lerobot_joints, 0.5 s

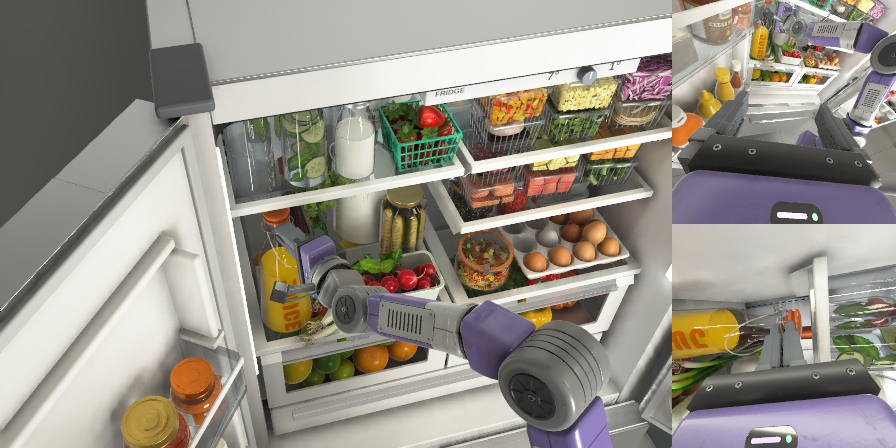R joints -17 21 -33 97 28 -26 58, 644 -395 271, 90 -42 -14, 13 -6 99, 7. L joints -39 -21 -25 108 29 63 125, 327 98 377, 30 -85 -43, -89 -41 20, 94. Torso joints 373. Camera 170 217 1073, 37 -60 -71, -86 -51 -1
{"right_j1.pos": -17.2, "right_j2.pos": 21.1, "right_j3.pos": -33.3, "right_j4.pos": 97.4, "right_j5.pos": 28.1, "right_j6.pos": -26.3, "right_j7.pos": 57.9, "right_grip.pos": 7, "left_j1.pos": -39.5, "left_j2.pos": -21.3, "left_j3.pos": -25.3, "left_j4.pos": 108.2, "left_j5.pos": 28.7, "left_j6.pos": 63.4, "left_j7.pos": 124.9, "left_grip.pos": 100, "t1.pos": 373.0}

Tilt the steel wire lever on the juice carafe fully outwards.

{"right_j1.pos": -19.0, "right_j2.pos": 20.8, "right_j3.pos": -35.0, "right_j4.pos": 94.9, "right_j5.pos": 31.6, "right_j6.pos": -23.6, "right_j7.pos": 54.4, "right_grip.pos": 9, "left_j1.pos": -39.5, "left_j2.pos": -21.2, "left_j3.pos": -25.4, "left_j4.pos": 108.2, "left_j5.pos": 28.8, "left_j6.pos": 63.4, "left_j7.pos": 124.9, "left_grip.pos": 100, "t1.pos": 373.0}
